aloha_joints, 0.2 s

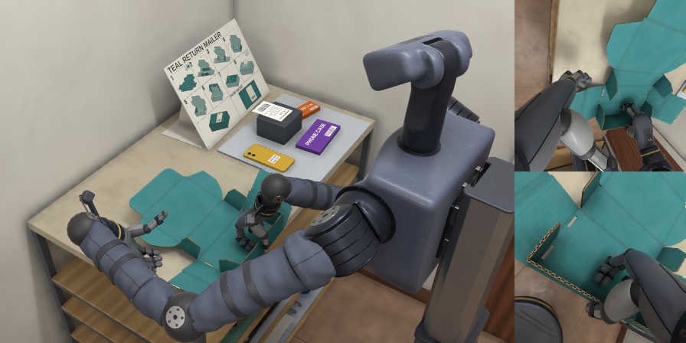R joints 21 2 -50 104 4 -102 44, 407 37 841, -29 -3 -96, 95 12 -29, 34, tips 15 19 125, 23 68 123, 6 68 124, -10 41 65, -21 39 58. L joints 45 40 -29 66 95 -104 72, 525 239 975, -45 -88 -14, -24 -3 97, 96, tips 16 36 107, 21 -130 107, 4 -131 108, -12 -131 104, -31 -125 83. Torso joints 741. Base. Camera -254 873 1980, 48 -61 -64, -78 -62 0
[0.786, 0.690, -0.513, 1.155, 1.652, -1.821, 1.249, 1.00, 0.016, 0.036, 0.107, 0.021, -0.130, 0.107, 0.004, -0.131, 0.108, -0.012, -0.131, 0.104, -0.031, -0.125, 0.083, 0.370, 0.030, -0.869, 1.823, 0.070, -1.773, 0.770, 0.36, 0.015, 0.019, 0.125, 0.023, 0.068, 0.123, 0.006, 0.068, 0.124, -0.010, 0.041, 0.065, -0.021, 0.039, 0.058, 0.741, 0.000, 0.000, 0.000]

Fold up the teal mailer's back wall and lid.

[0.764, 0.643, -0.516, 1.116, 1.640, -1.762, 1.308, 1.00, 0.016, 0.036, 0.107, 0.021, -0.130, 0.107, 0.004, -0.131, 0.108, -0.012, -0.131, 0.104, -0.031, -0.125, 0.083, 0.368, 0.030, -0.865, 1.799, 0.080, -1.769, 0.766, 0.39, 0.015, 0.022, 0.125, 0.024, 0.076, 0.125, 0.006, 0.071, 0.125, -0.010, 0.041, 0.065, -0.021, 0.039, 0.058, 0.741, 0.000, 0.000, 0.000]
